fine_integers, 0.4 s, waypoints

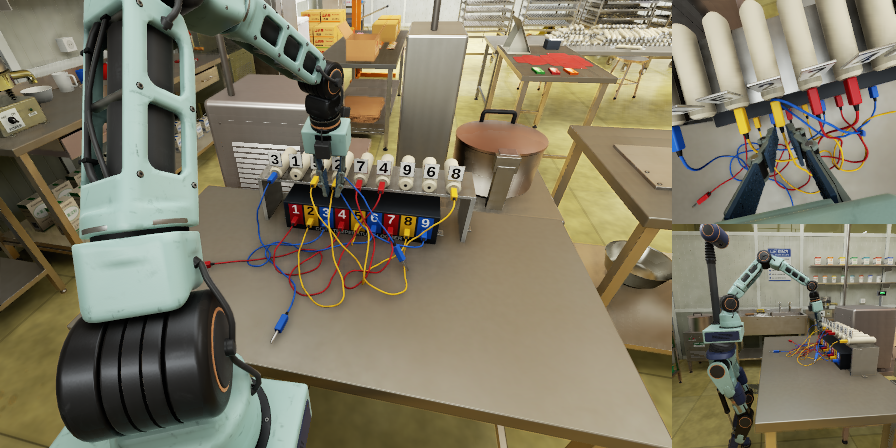R 610 -57 1026, 20 -2 -98, -8 -100 0, 24. Base. Camera -110 -181 1465, 79 13 -60, 14 -99 -3
60961,-5739,102595,31121,-1200,3222,2369,0,0,0

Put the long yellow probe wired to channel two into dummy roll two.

56550,-5571,105301,31064,-1452,3303,2505,22,-1,0
